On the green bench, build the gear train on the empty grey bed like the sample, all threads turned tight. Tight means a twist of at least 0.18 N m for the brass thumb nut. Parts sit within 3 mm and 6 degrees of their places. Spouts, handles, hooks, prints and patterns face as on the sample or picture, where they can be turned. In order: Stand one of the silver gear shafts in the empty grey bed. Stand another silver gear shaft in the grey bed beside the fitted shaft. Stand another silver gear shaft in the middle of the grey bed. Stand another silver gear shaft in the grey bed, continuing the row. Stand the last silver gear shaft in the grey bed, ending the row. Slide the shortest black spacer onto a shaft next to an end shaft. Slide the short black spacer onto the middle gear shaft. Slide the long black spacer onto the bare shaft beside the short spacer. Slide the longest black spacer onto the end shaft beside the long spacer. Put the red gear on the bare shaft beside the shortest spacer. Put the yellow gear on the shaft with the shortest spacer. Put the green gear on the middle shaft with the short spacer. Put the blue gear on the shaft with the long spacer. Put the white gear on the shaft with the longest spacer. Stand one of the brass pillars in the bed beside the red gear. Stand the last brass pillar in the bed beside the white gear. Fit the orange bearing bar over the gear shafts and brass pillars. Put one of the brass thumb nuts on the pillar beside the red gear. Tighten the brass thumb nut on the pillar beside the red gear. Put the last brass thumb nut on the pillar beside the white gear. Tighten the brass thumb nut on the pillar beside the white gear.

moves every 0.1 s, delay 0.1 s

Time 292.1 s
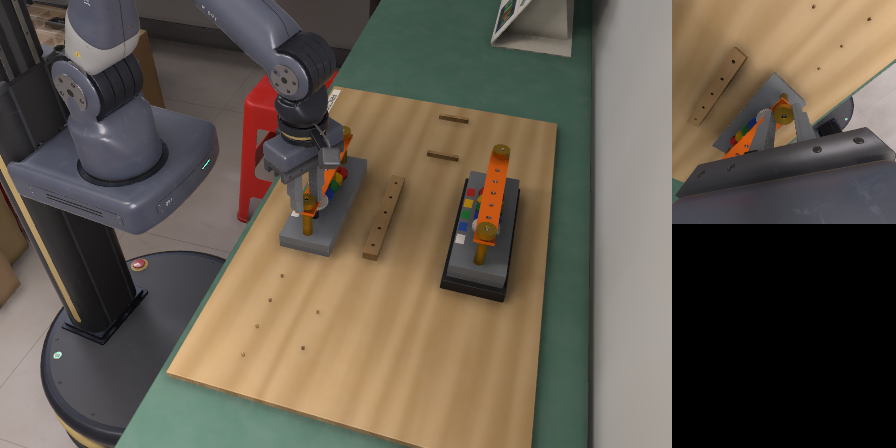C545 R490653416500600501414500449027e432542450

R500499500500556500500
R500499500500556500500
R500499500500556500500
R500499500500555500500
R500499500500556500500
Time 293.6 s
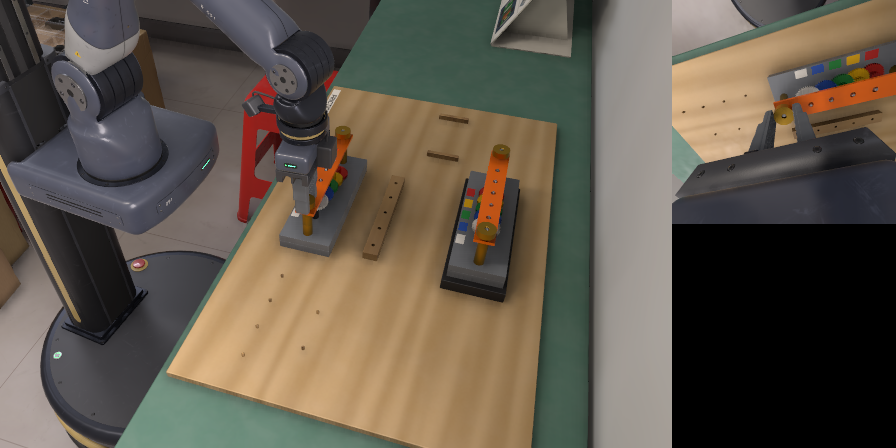C545 R490653416500600500526500596027e432542450

R500499500500454500508
R499500500500445500500
R499500500500445499500
R499500500500445499500
R499500500500445500500
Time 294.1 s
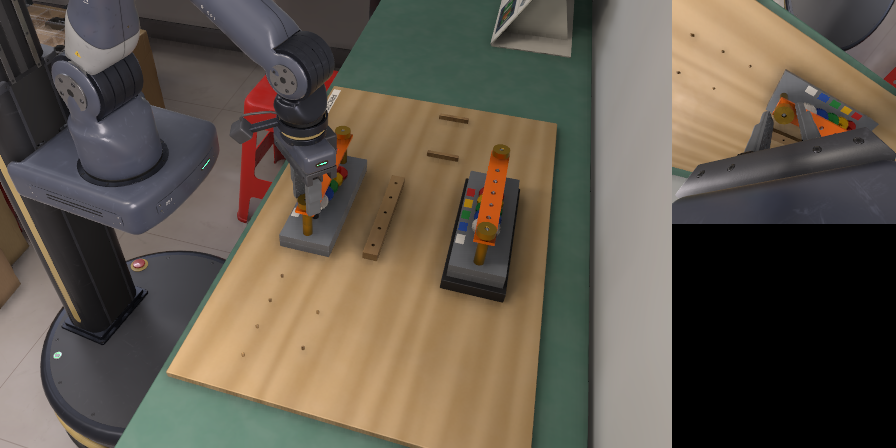C545 R490653416501600500436500577035e432542450

R499500500500444500500
R500499500500445500500
R499499500499445500500
R499500500499445499500
R499500500500445500500
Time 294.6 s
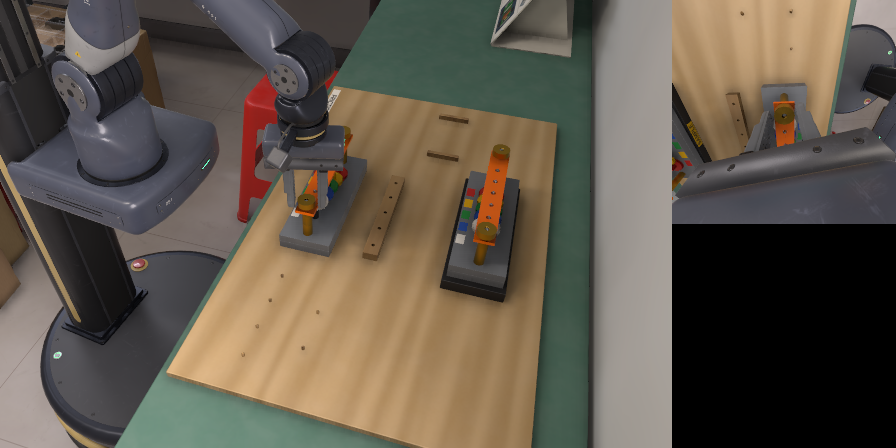C545 R490653416500600500401500483035e432542450

R499499500500446500500
R500499500500444500500
R499500500500444500500
R499500500500445500500
R499500500500446500500
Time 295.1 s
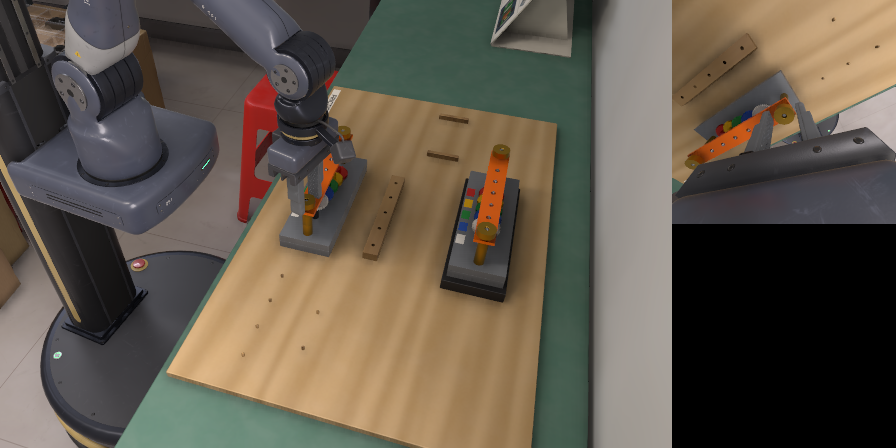C545 R490653416500600500464500407035e432542450

R500499500500445500500
R500499500500445499500
R499500500500445499500
R499500500499444500500
R500500500499444500500
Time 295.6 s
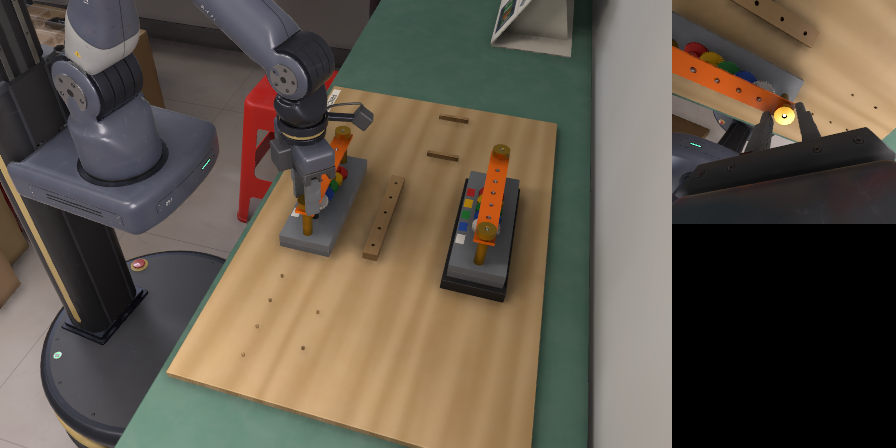C545 R490653416500600500561500421035e432542450

R500499500500444500465
R499499499500445500500
R499500500500453499500
R499500499500490499500
R500500499500532500500
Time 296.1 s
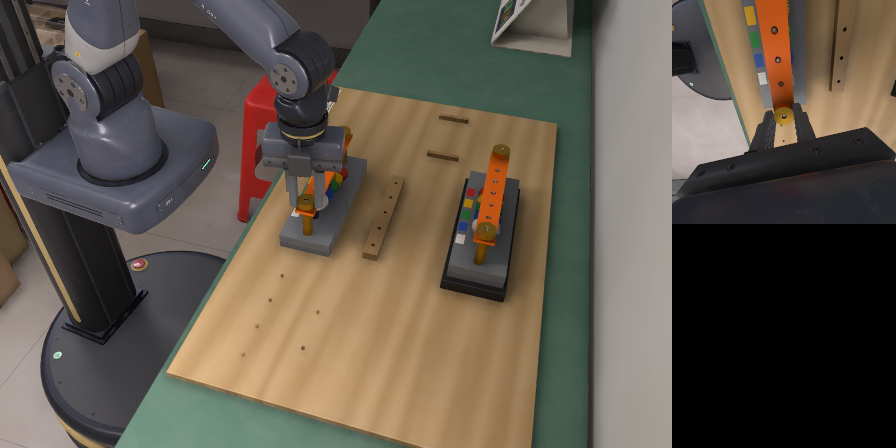C545 R490653416500600500597500478027e432542450

R500500499500552500500
R499500500500556500500
R499500500500556500500
R499500500500555500500
R499500500501555500500
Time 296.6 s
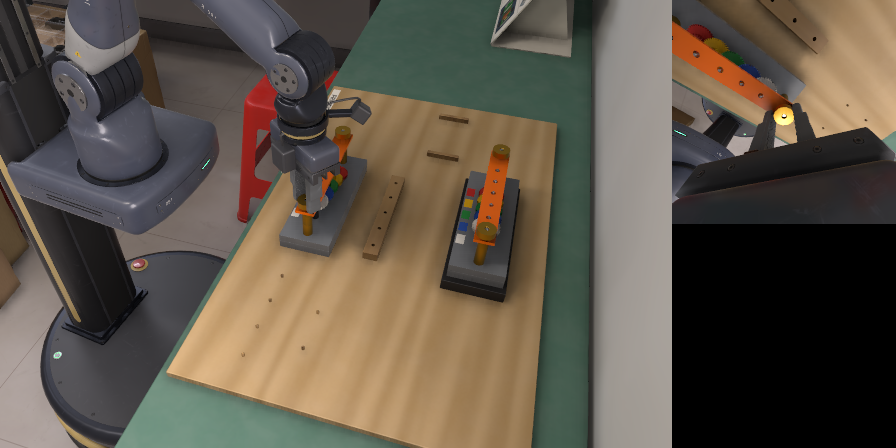C545 R490653416500600500541500409027e432542450

R499500500501556500500
R499500500501555501500
R499500500501555501500
R499500500501556500500
R499500500500555500500
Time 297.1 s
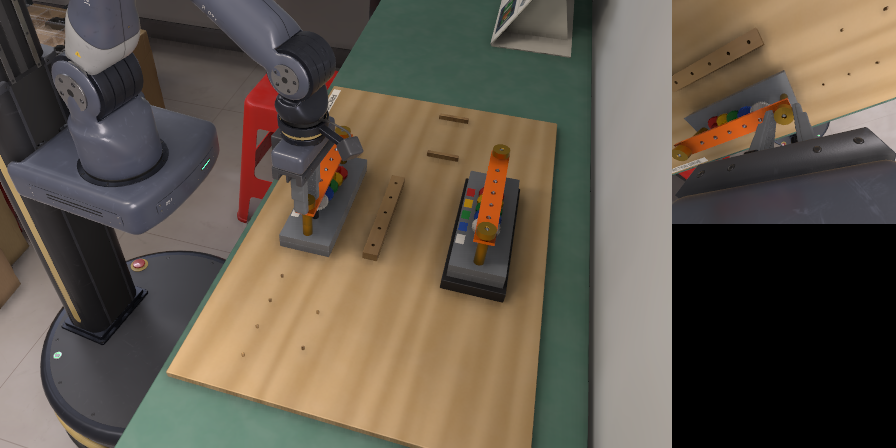C545 R490653416500600500441500419027e432542450

R499500501500555500500
R499500501501555500500
R499500501501555500500
R500500501501556500500
R500500501500555500500
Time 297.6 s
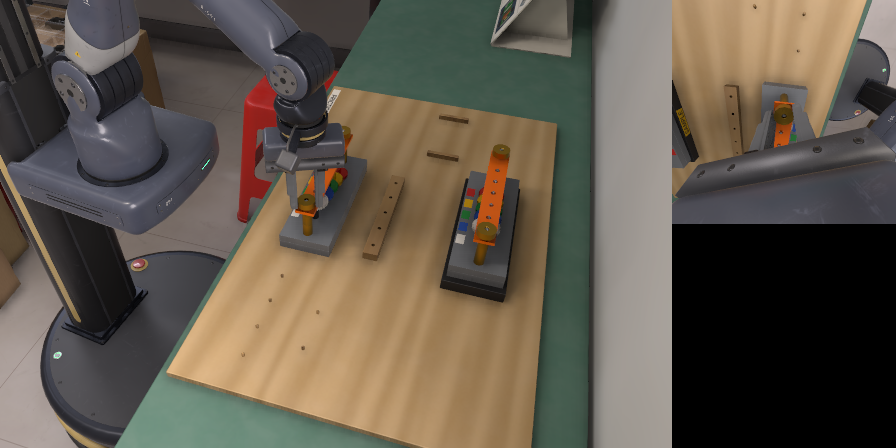C545 R490653416500600500402500521027e432542450

R500500501500554500500
R500500500501554500500
R500500500501556500500
R500500500500556500500
R500500500500555500500
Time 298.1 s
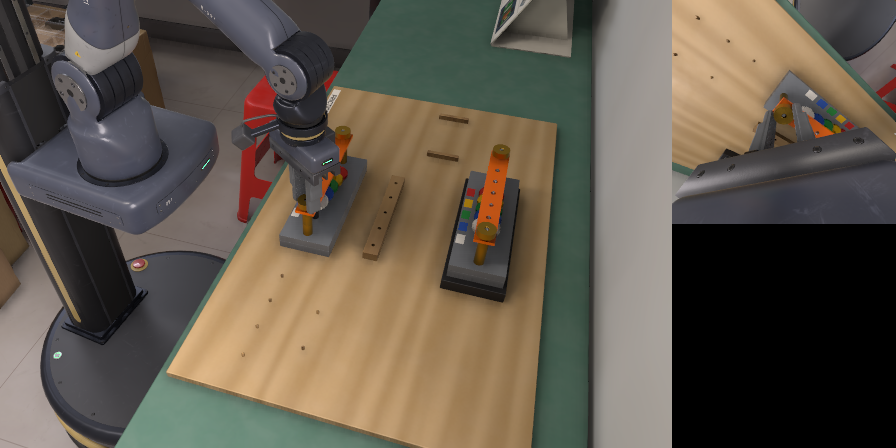C545 R490653416500600500458500591026e432542450

R499500500500555500500
R499500500501551500500
R499500500501533500500
hold
R500500500500502500500
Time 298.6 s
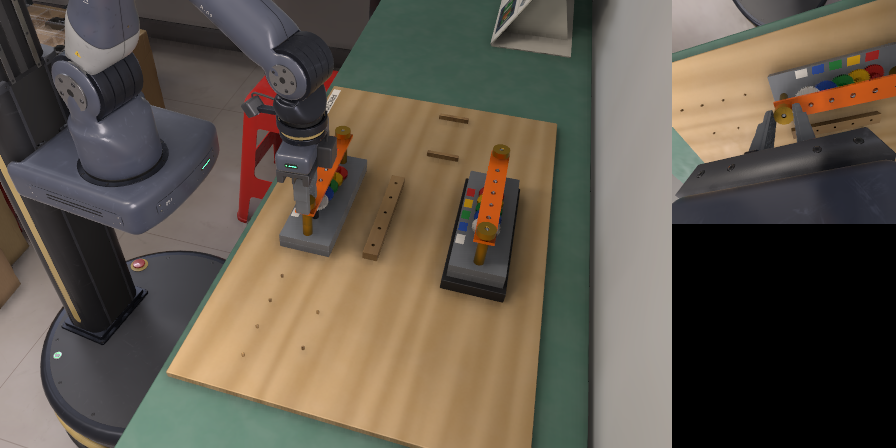C545 R490654416501600500526500597026e432542450

hold
hold
R500500500500477500510
R500500500500454500508
R499500500500445500500
R499499500500444500500
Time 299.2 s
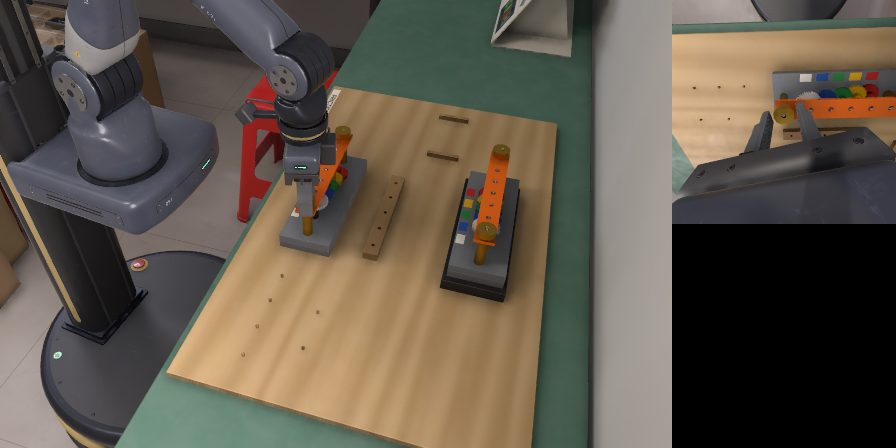C545 R490654416500600500473500596034e432542450

R499499500500445500500
R499499500500445500500
R499500500500445499500
R500500500500444499500
R499500500499445500500
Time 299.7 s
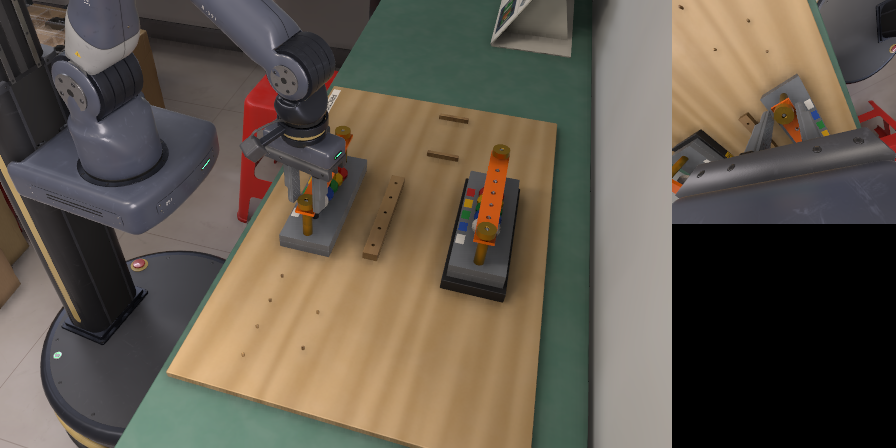C545 R490654416500600501406500535034e432542450

R499499500499445500500
R499499500500444500500
R500500500500445500500
R500500500500445500500
R499500500500445500500
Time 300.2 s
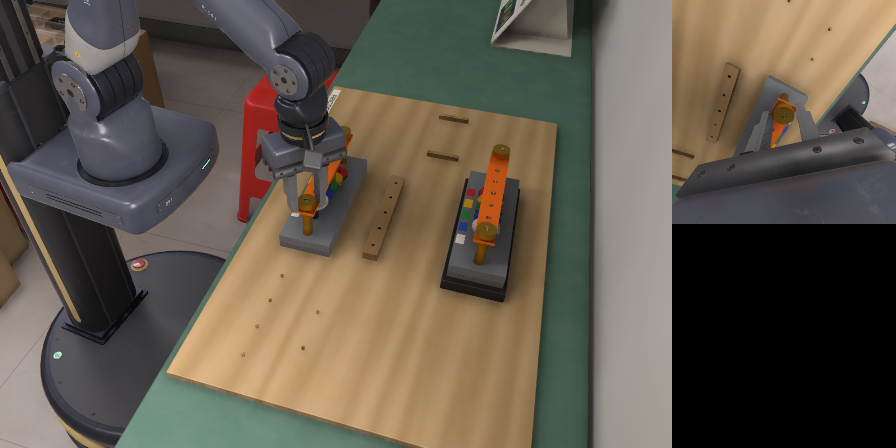C545 R490654416500600500423500437034e432542450

R499499500500446500500
R499499500500445500500
R500500500500445499500
R500500500500444499500
R499500500500445500500
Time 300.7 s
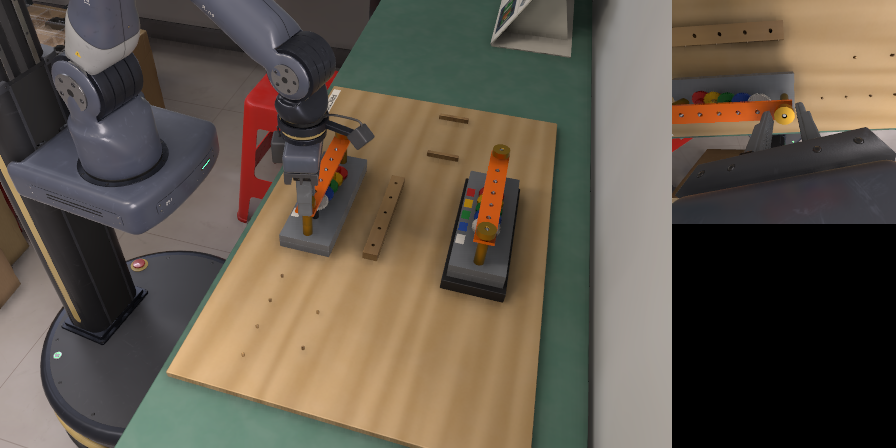C545 R490654416500600500515500401034e432542450

R499499499499445500500
R499499499499444500500
R499499500500444500465
R500500500500444500500
R500500500500452499500
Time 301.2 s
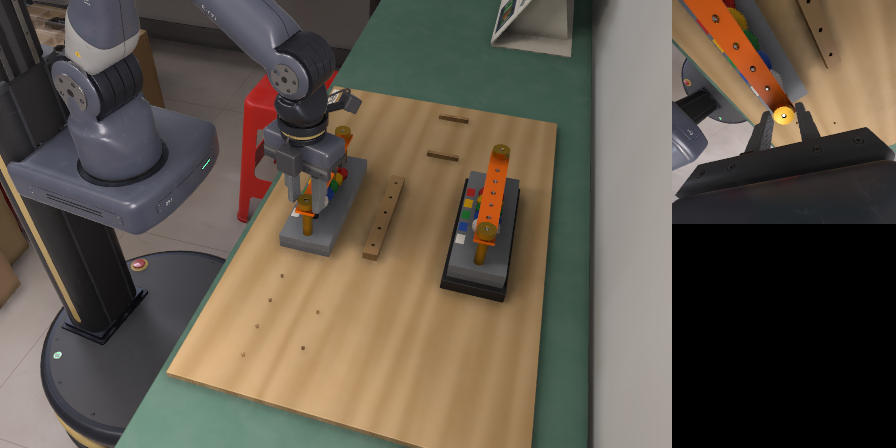C545 R490653416499600500593500462028e432542450

R500500500500491499500
R500500500500532500500
R500500500500552500500
R500500500500556500500
R500500500500556500500
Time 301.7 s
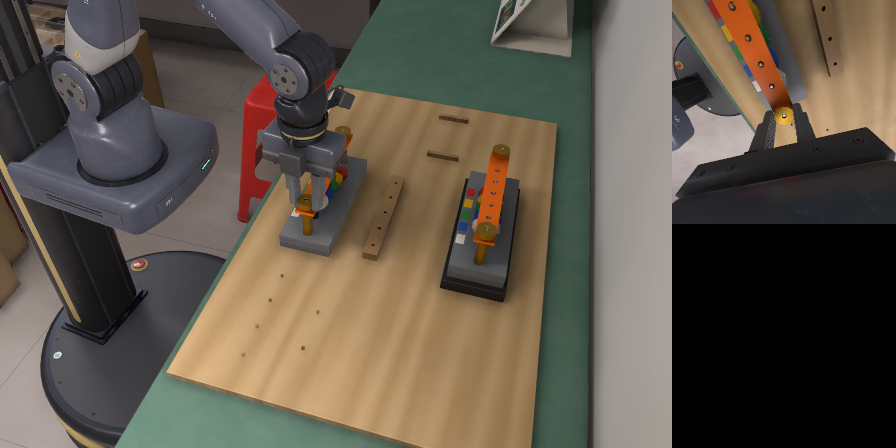C545 R490653416500600500580500440027e432542450

R500500500500555500500
R500500500501555500500
R500500500501555500500
R500500500501555500500
R500500500500556500500
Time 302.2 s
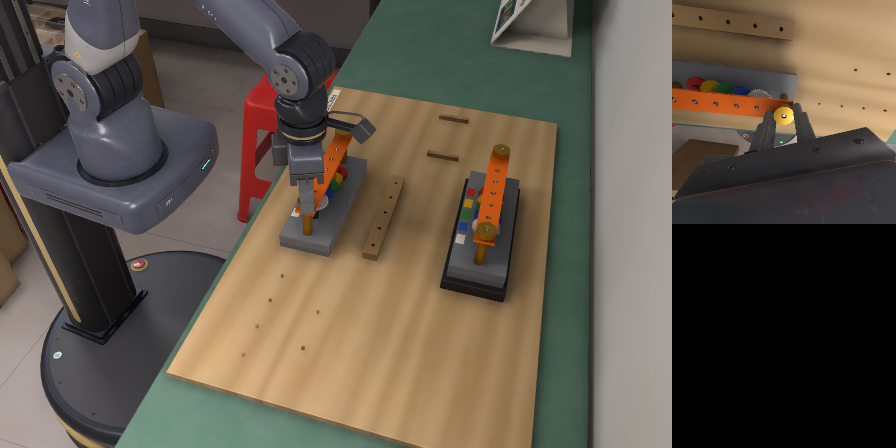C545 R490653416500600500489500401027e432542450

R500500500500555500500
R500500500501555500500
R500500500501555500500
R500500500500556500500
R500500500500555500500
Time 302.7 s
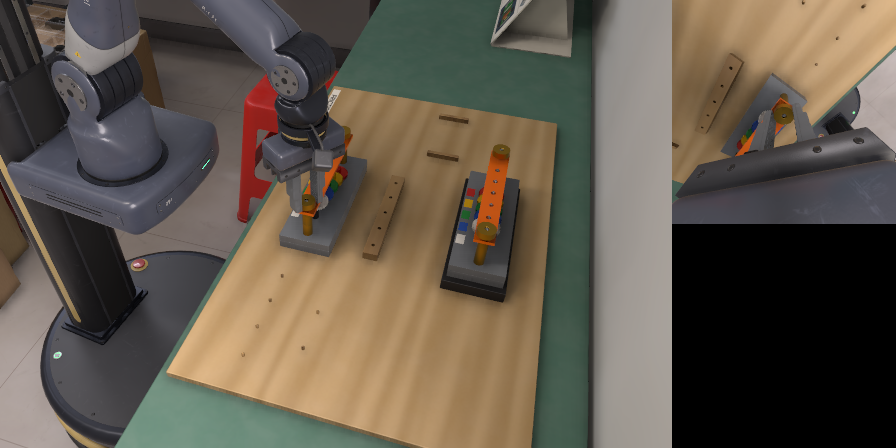C545 R490654416500600500409500459027e432543450

R500500500500556500500
R500500500500555500500
R500500500500554500500
R500500500500554500500
R500500500500556500500
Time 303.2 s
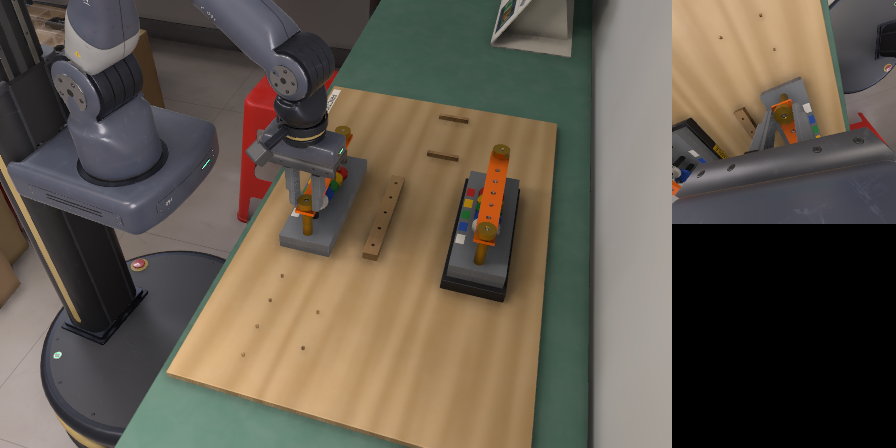C545 R490654416500600500424500565027e432542450

R500500500501556500500
R500500500501555500500
R500500500500556500500
R500500500500552500500
R500500500500532500500
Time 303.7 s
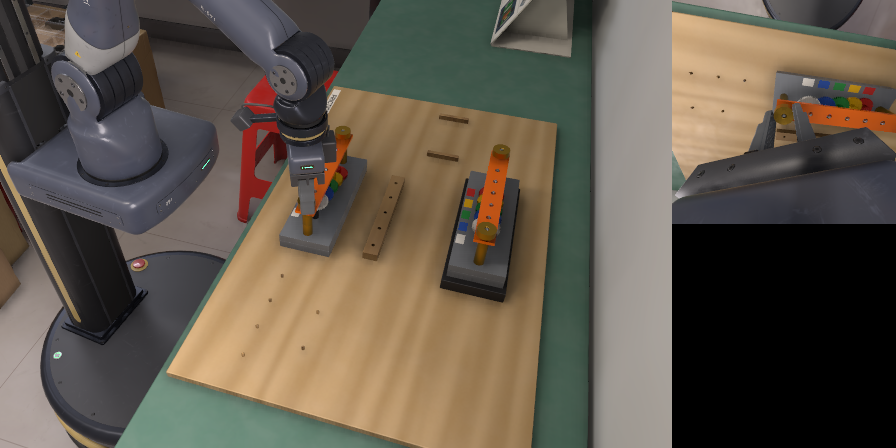C545 R490654416500600500508500600027e432542450

R500500500500511500500
R500500500500502500500
hold
R500500500500496500510
R500500500500477500508
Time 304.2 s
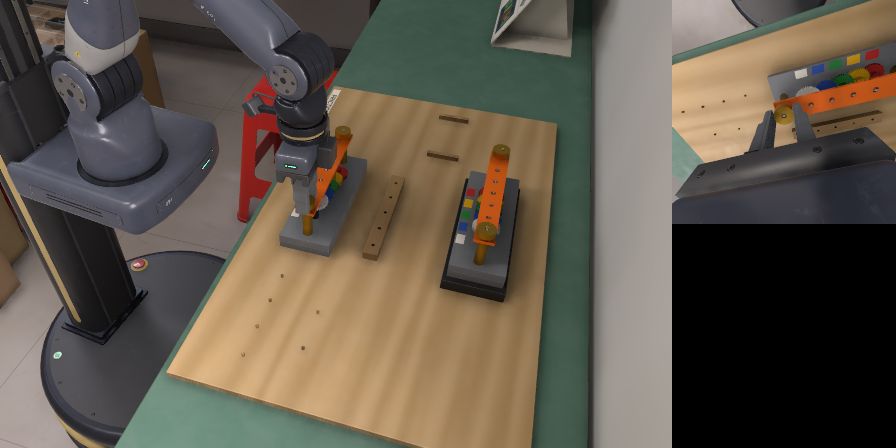C545 R490654416500600500526500597028e432542450

R499500500500457500500
R499500500500447500500
R499499500500445499500
R500499500500444499500
R499500500500445500500
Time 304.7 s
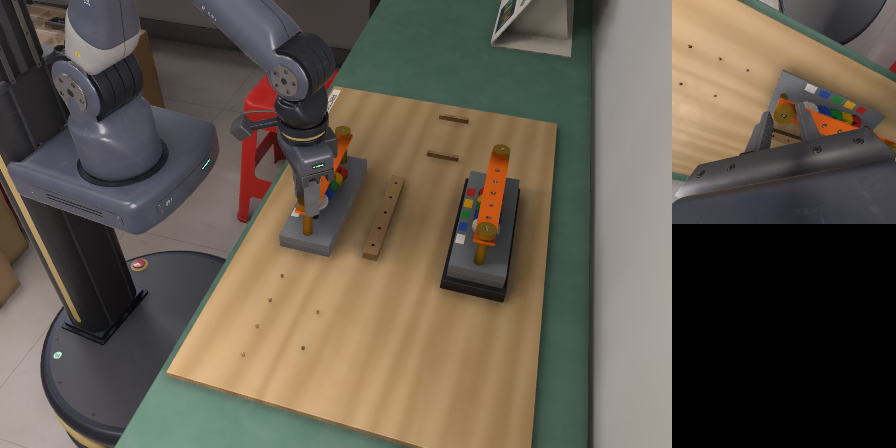C545 R490654416501600500436500577035e432542450

R499500500500445500500
R499499500500445500500
R499499500499444499500
R500500500500444499500
R499500500500445500500
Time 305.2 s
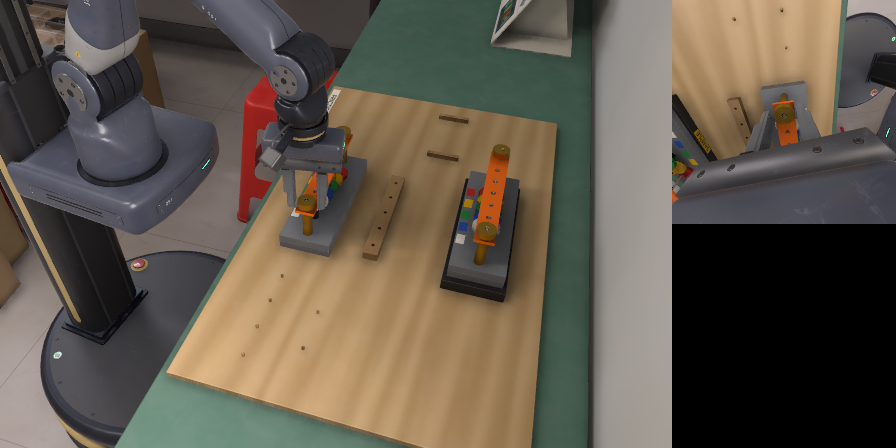C545 R490654416500600500400500494035e432542450

R499500499500445500500
R499499500499445500500
R500499500499444500500
R500500500500445500500
R499500500500445500500
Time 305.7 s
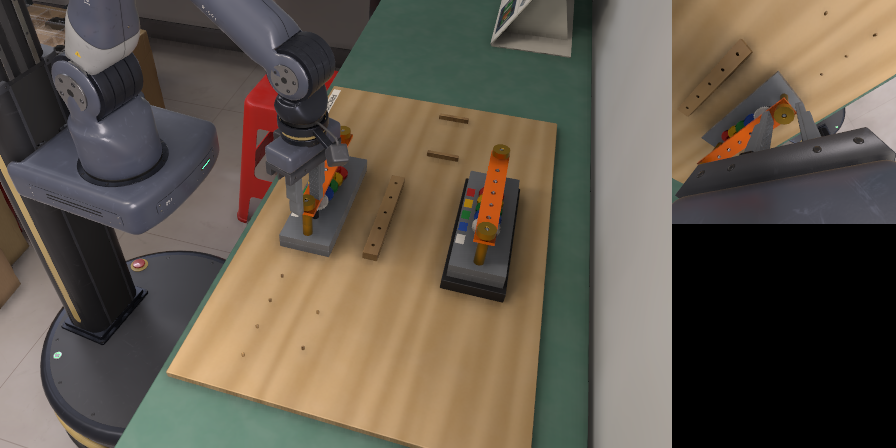C545 R490654416500600500454500411035e432543450

R499500500500445500500
R499499500500445500500
R500500500500445500500
R500500500500445499500
R499500500500445499500
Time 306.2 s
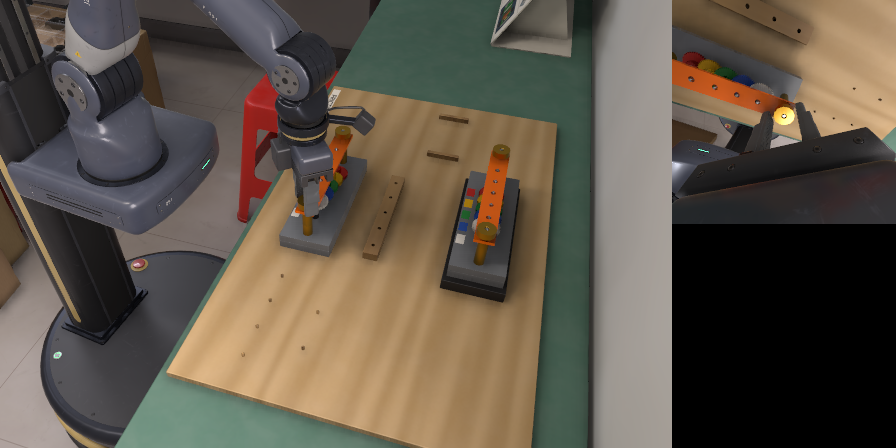C545 R490654416499600500554500416035e433543450

R499499500500445500465
R499499500499445500500
R500500500499452499500
R500500499500491500500
R500500499500532500500
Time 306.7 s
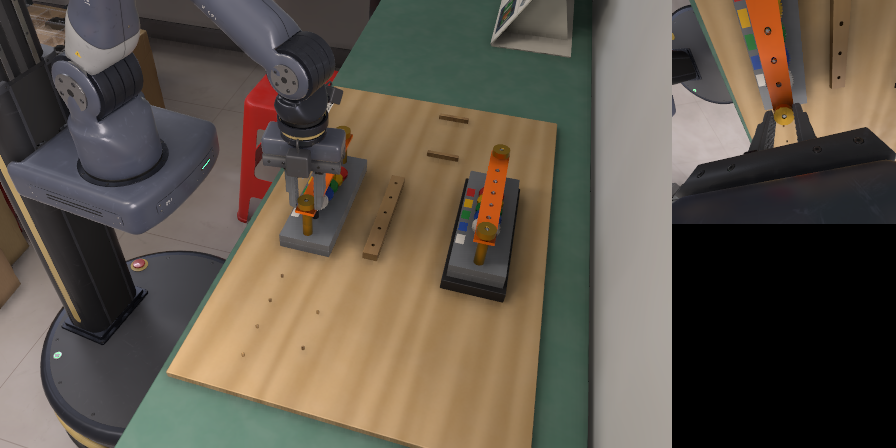C545 R490654416500600500600500490027e432542450

R500500499500552500500
R500500500500556500500
R499500500500557500500
R499500500500556500500
R499500500500555500500
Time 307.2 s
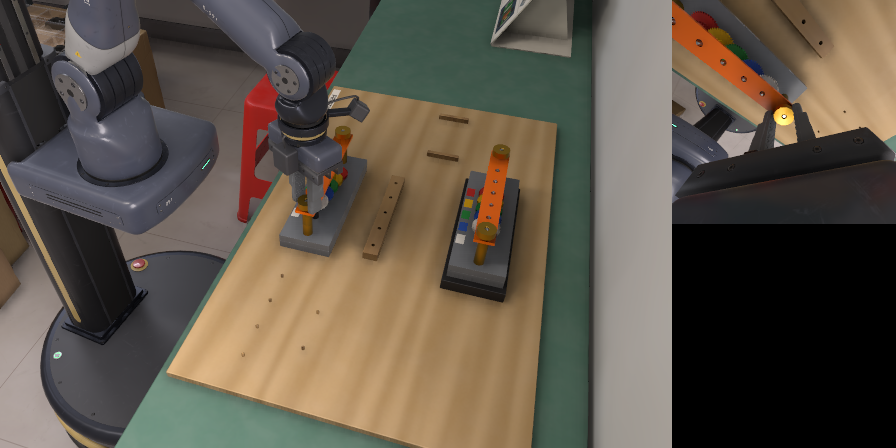C545 R490654416499600500549500413027e432543450

R499500500501555500500
R499500500501555500500
R499500500500556500500
R499500500500555500500
R499500500501555500500
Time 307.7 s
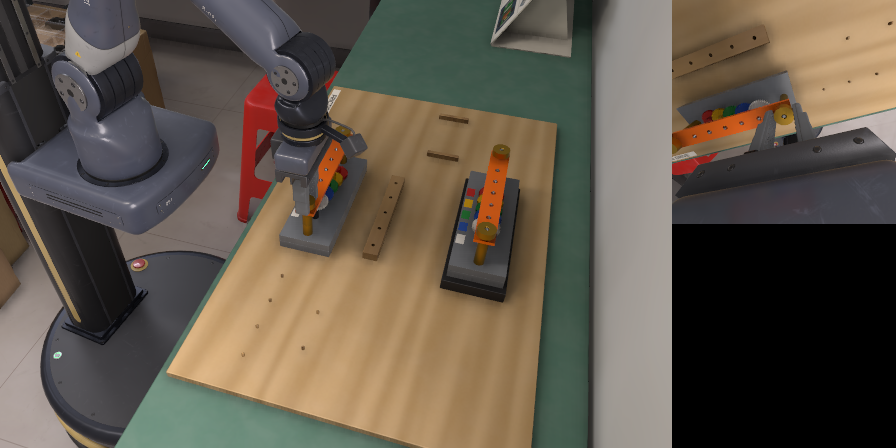C545 R490654416500600500450500413027e432543450

R499500500501555500500
R499500501501555500500
R500500501500555500500
R500500501500555500500
R500500501501556500500
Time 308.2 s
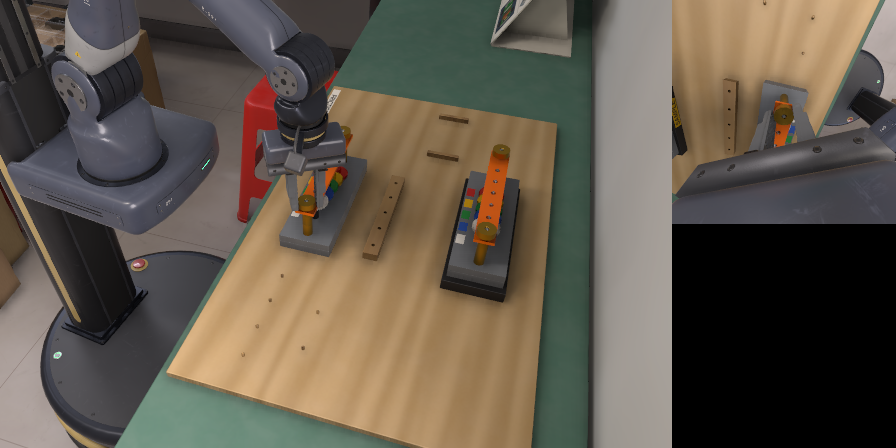C545 R490654416500600500400500499027e432542450

R500499501501555500500
R500499501501555500500
R500500500500556500500
R500499500500555500500
R500499500500555500500
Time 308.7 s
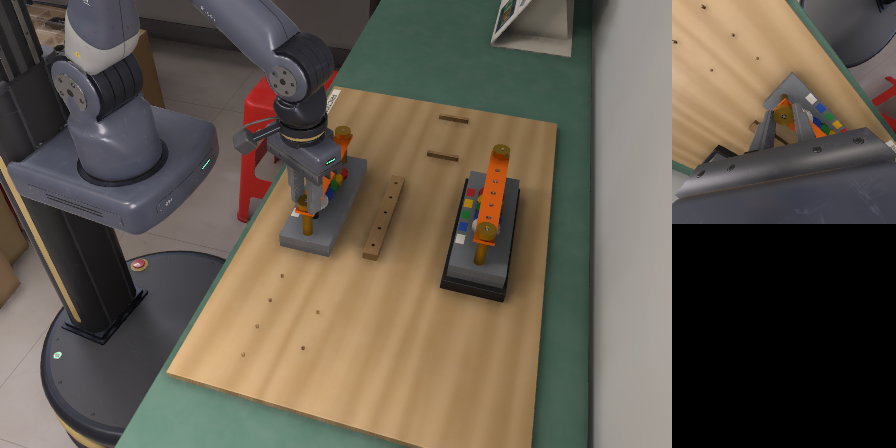C545 R489654416500600500458500591027e432542450

R500499500501555500500
R500499500501551500500
R500500500500532500500
R500500500500512500500
hold
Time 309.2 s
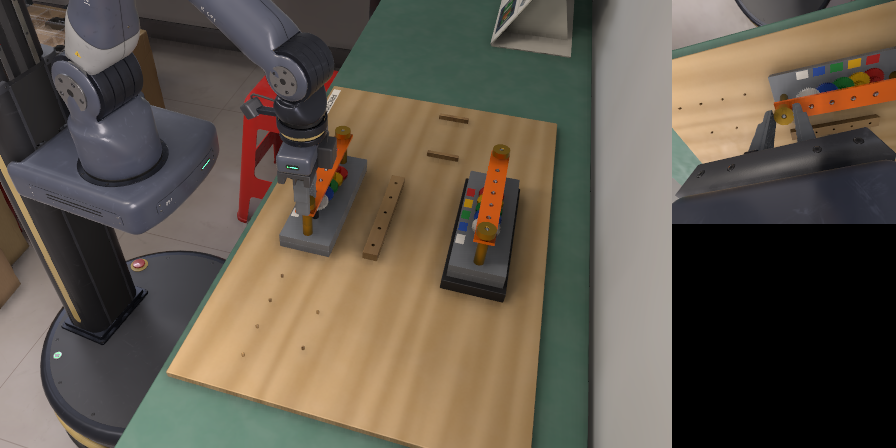C545 R489654416500600500526500597027e432542450

hold
R500499500500477500510
R500499500500454499508
R500500500500445499500
R499500500499445500500
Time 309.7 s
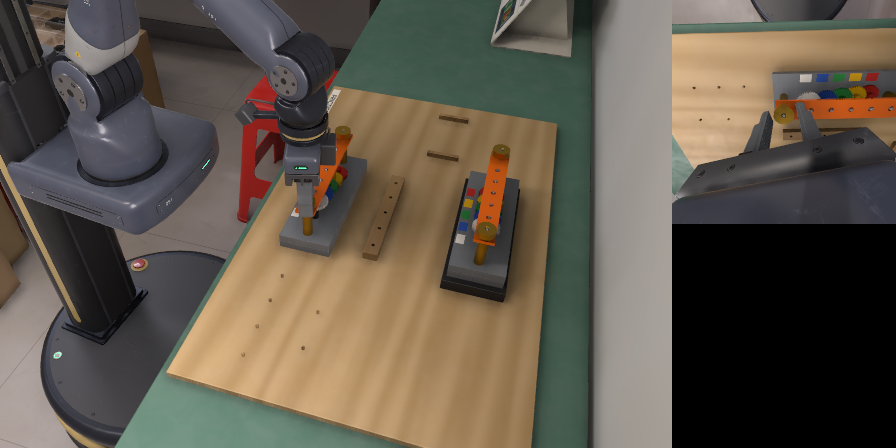C545 R490654416501600500473500596035e432542450

R499500500499444500500
R499500500500445500500
R499500500500445500500
R500499500500446500500
R500499500500445500500
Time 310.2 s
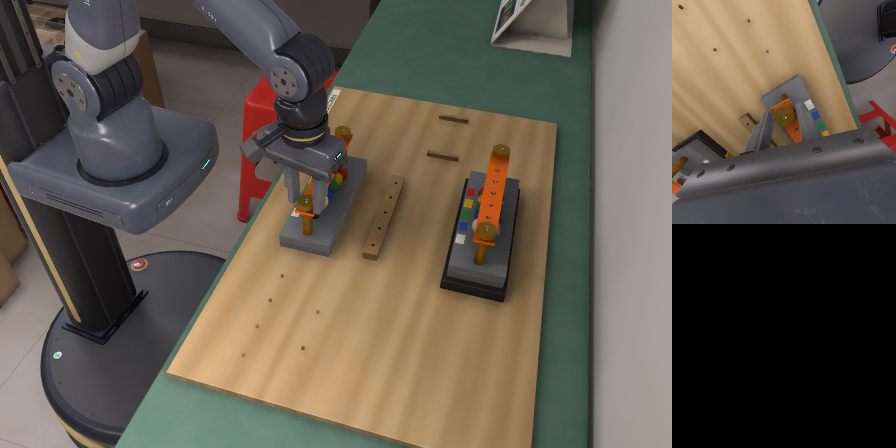C545 R490654416500600500406500535035e432543450

R499500500500445500500
R499500500500445500500
R499499500500445499500
R499499500500444499500
R499500500500444500500
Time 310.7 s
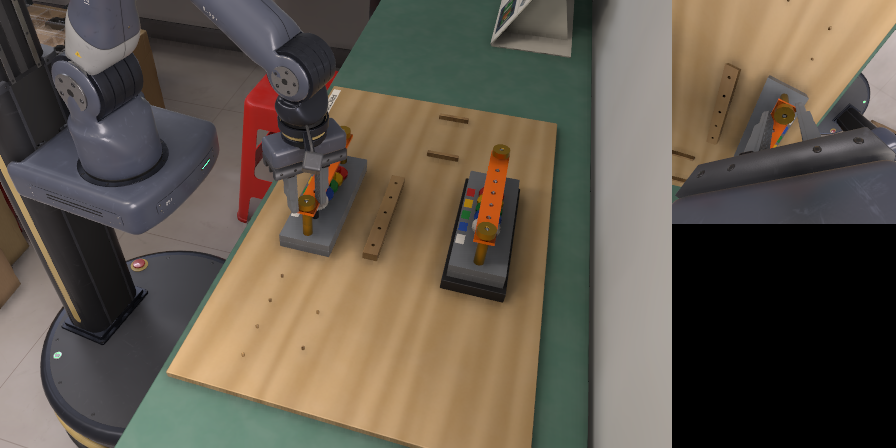C545 R490654416500600500422500437035e432542450

R500500500500445500500
R500500500499445500465
R499499499499446500500
R499499500500452500500
R499499500500488500500
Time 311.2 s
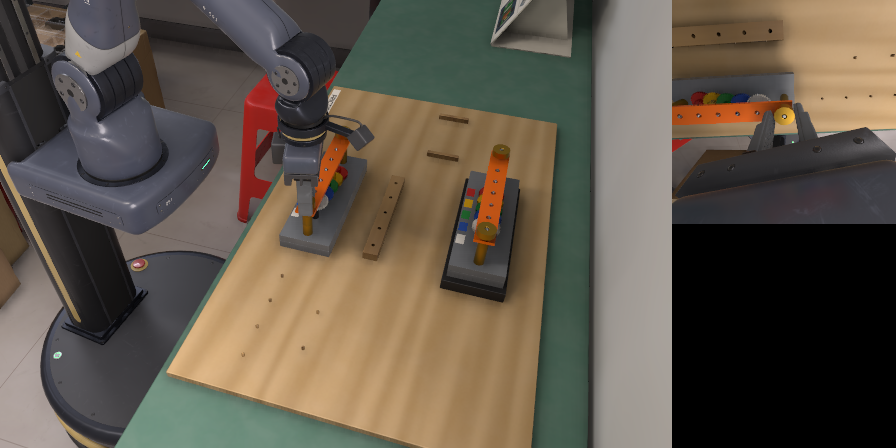C545 R490654416499600500513500401027e433543450

R499499500500528500500
R499499500500546500500
R499499500500550500500
R499499500501550500500
R499499500501550500500
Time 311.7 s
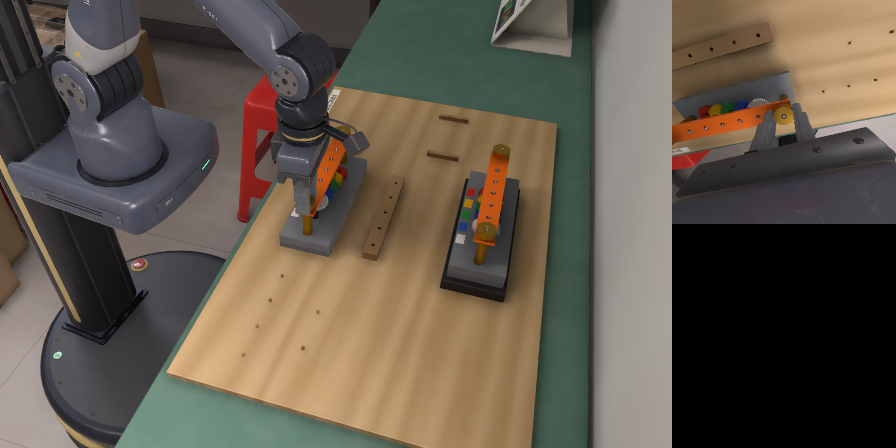C545 R490654416500600500457500410026e432543450

R499499500500550500500
R500499500500550500500
R500499500500549500500
R500499500500550500500
R500499500501550500500
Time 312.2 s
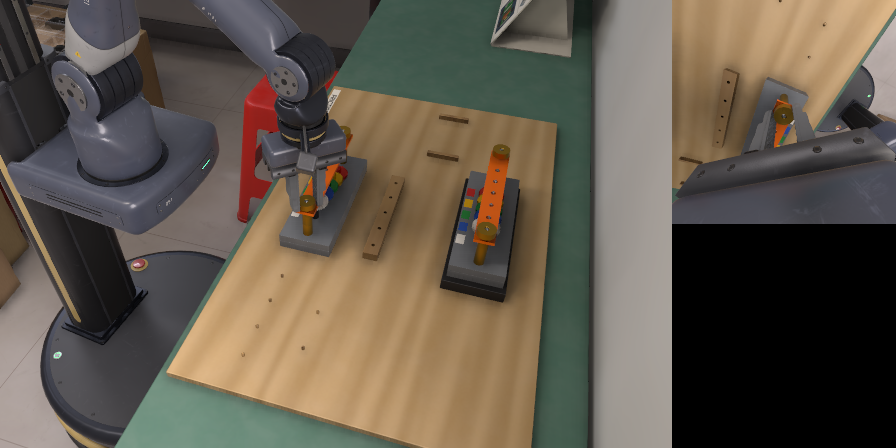C545 R490654416500600500402500480026e432543450

R500499500501551500500
R500499500500551500500
R500500500500551500500
R500500500500550500500
R500500500500547500500
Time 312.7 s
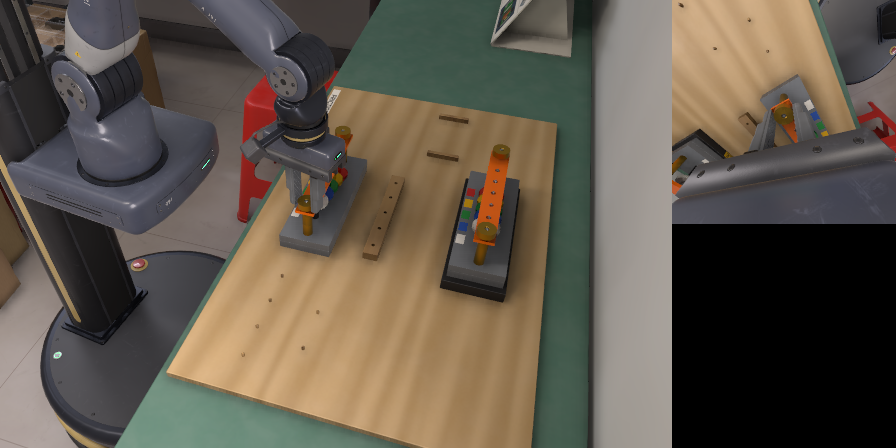C545 R490654416500600501426500567028e432543450

R499500500500529500500
R499499500500510500500
hold
hold
R499499500500514500500
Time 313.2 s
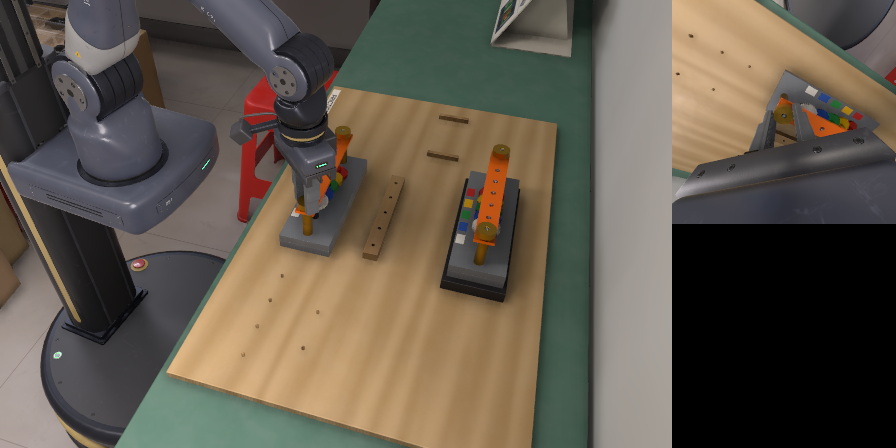C545 R490654416500600500454500589027e432542450

R499499500500527500500
R500500500500521500500
hold
hold
R499500500
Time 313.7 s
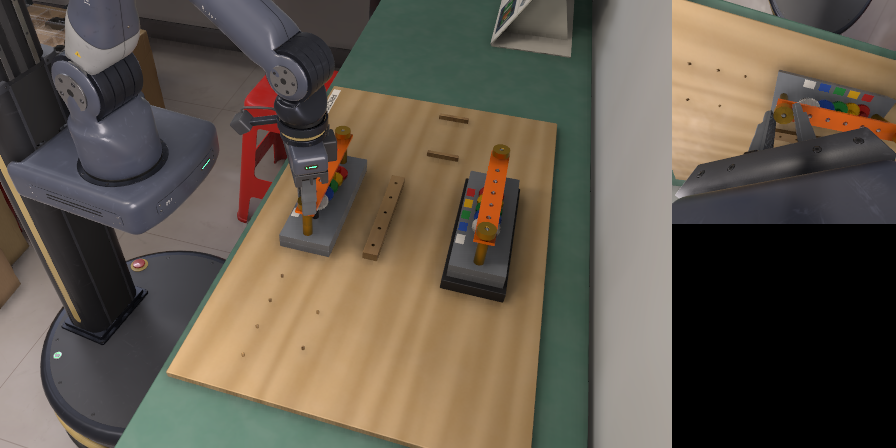C545 R490654416500600500478500598027e432542450

R499500500500500500511
hold
hold
hold
R499497500500500500540
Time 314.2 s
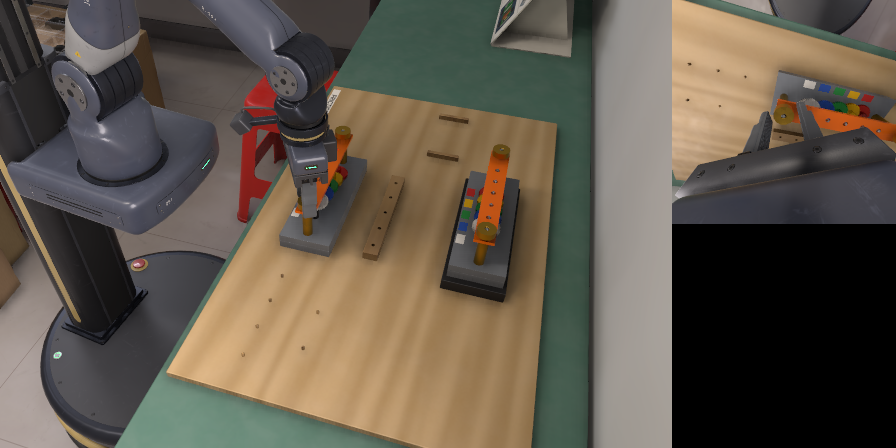C545 R490654416500600500478500598038e432542450

R498488501500500500540
R496477502500500500533
R489468506
R482463510
R477461513
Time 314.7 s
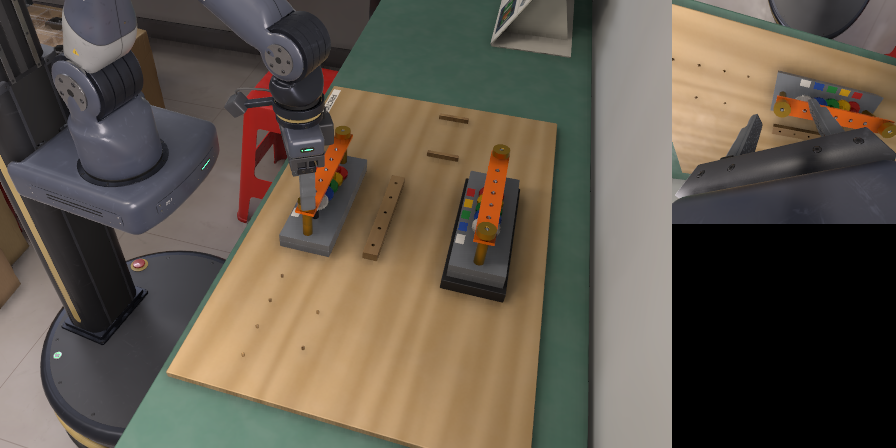C545 R487643418500600500478500598078e422539456

R477464513
R481472511
R485480508
R492490504
hold
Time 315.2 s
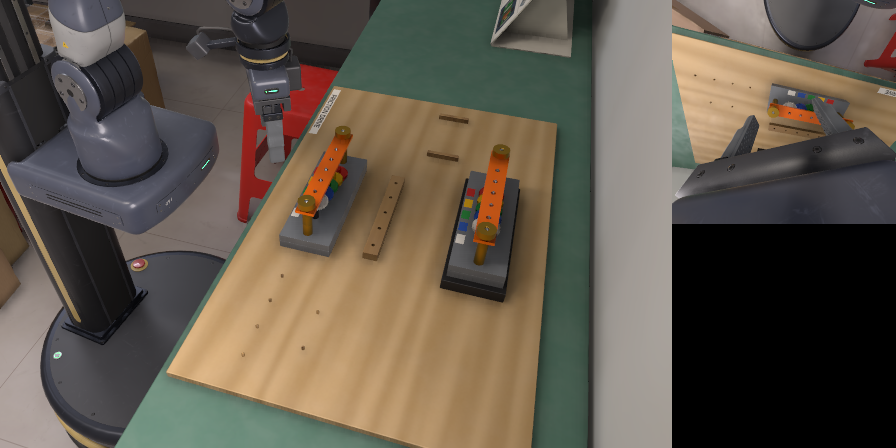C545 R477628424500600499479501598080e409536464

R500500500
hold
hold
hold
hold
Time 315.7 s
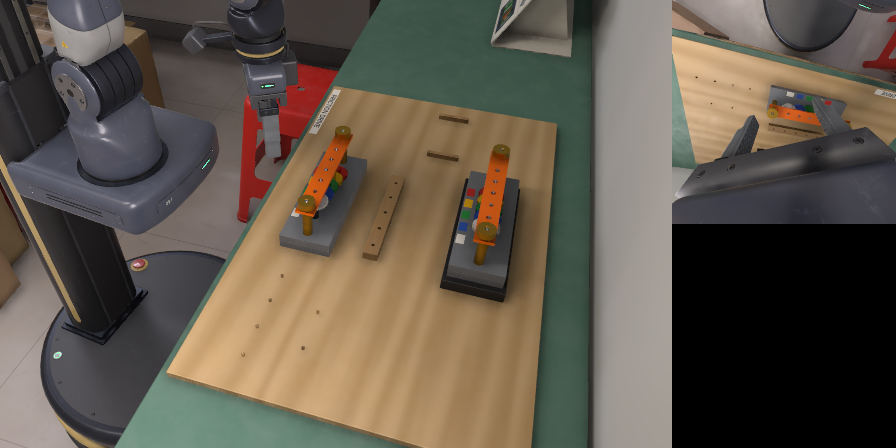C545 R477628424500600500479500598080e409536464

hold
hold
hold
hold
hold
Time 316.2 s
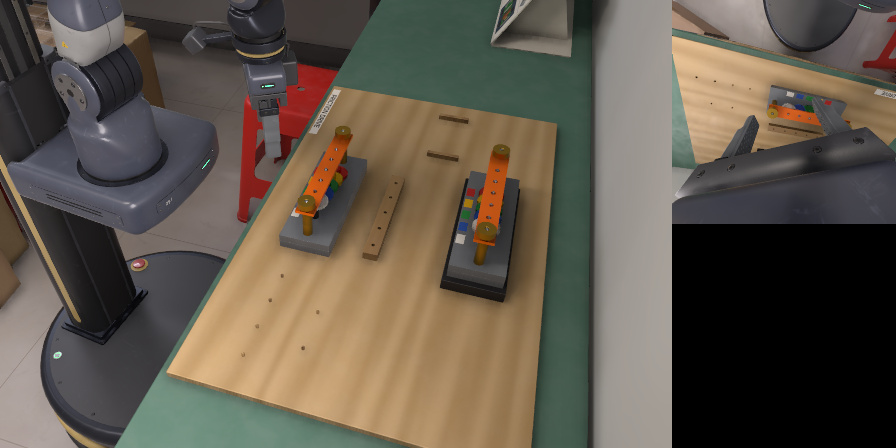C545 R477628424500600500479500598080e409536464

done
